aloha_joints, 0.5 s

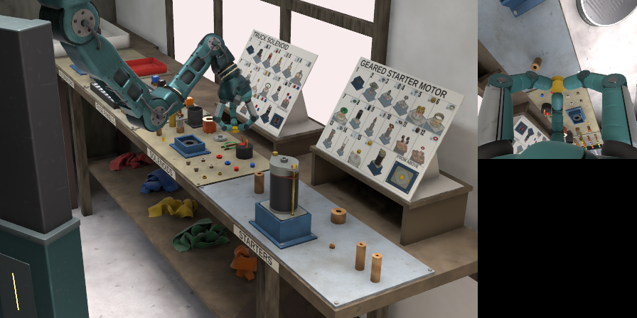R joints 12 31 95 -39 -106 -127, 517 -164 225, 1 0 -100, -12 99 0, 19, tips 0 -17 136, 16 9 136, -15 9 136. Torso joints 827. Base. Camera -1070 -1146 951, 78 48 -40, 52 -85 0
[0.218, 0.540, 1.664, -0.678, -1.853, -2.224, 0.13, 0.000, -0.017, 0.136, 0.016, 0.009, 0.136, -0.015, 0.009, 0.136, 0.827, 0.000, 0.000, 0.000]

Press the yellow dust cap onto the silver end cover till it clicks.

[0.484, 0.549, 1.689, -0.595, -1.786, -2.377, 0.03, 0.000, -0.011, 0.132, 0.006, 0.002, 0.128, -0.005, 0.002, 0.129, 0.827, 0.000, 0.000, 0.000]
